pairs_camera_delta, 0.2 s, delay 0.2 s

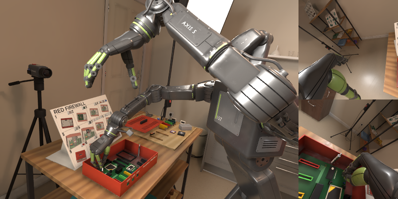R -220 297 828, -10 96 25, -66 12 -74, 0, tips 14 41 125, 23 47 125, 6 51 125, -10 41 64, -21 39 57. L -95 -42 483, -11 96 25, 97 4 26, 96, tips 15 12 123, 21 -106 124, 4 -106 125, -13 -107 122, -28 -104 102. Base. Camera 568, 11 -96 -25

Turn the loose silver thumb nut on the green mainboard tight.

R: position x=-3 y=-1 z=+0 rotation rx=+2.6 ry=-26.6 rz=-6.6 thumb thumb_x=+1 thumb_y=+3 thumb_z=-1 index index_x=+1 index_y=+3 index_z=+0 middle middle_x=+0 middle_y=-1 middle_z=-1 ring ring_x=+0 ring_y=+0 ring_z=+0 little little_x=+0 little_y=+0 little_z=+0 | L: position x=+0 y=+0 z=+0 rotation rx=+0.1 ry=+0.0 rz=+0.0 | base forward=+0 left=+0 turn_left=+0.0
